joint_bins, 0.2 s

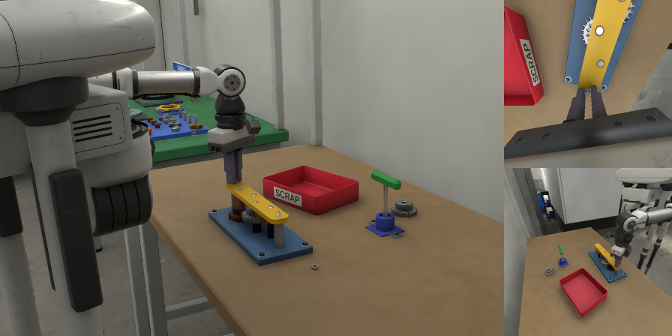R joints -87 109 88 109 72 86 -125, 640 235 918, 0 0 -100, -97 -23 0, 12. Torso joints 558. Base. Camera -105 -815 1340, 58 76 -30, 79 -62 -5

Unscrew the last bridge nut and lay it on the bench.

128 128 128 128 128 128 70 21 128 128 128 128
